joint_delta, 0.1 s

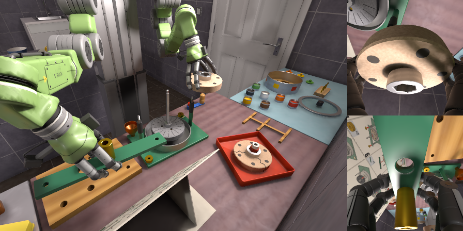R joints 30 20 69 16 85 -150 -134, 554 -363 244, 3 39 -92, -99 10 1, 26, tips 18 -22 145, 18 20 145, -18 27 146, -18 -26 146. L joints -22 -46 76 102 109 142 61, 419 129 259, 41 10 -90, -23 97 0, 126, tips 19 78 143, 18 -78 142, -18 -79 142, -18 79 143. Torso joints 818. Base. Camera 868 -422 590, -61 52 -59, 64 77 1

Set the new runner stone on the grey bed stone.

R502499510494506495504485t500511496i501483494m501468485r501532485 L464471578479481542428499t498469507i501549507m501556506r501442506 B500500500
